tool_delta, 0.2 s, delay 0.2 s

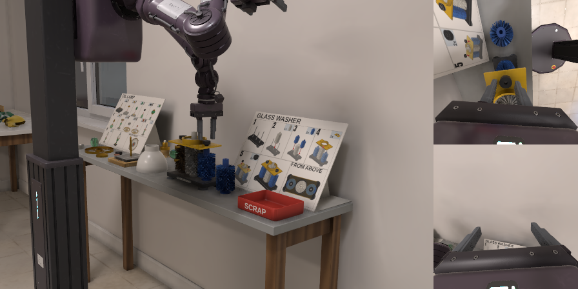R 153 -136 1574, 56 32 76, 81 -5 -58, 110. L -35 295 1756, 0 100 0, -90 0 -45, 38. Base. Camera 1221, 0 18 98, 100 -1 0

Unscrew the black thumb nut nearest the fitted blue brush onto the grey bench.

R500500500500500500500 L501500518500500547500
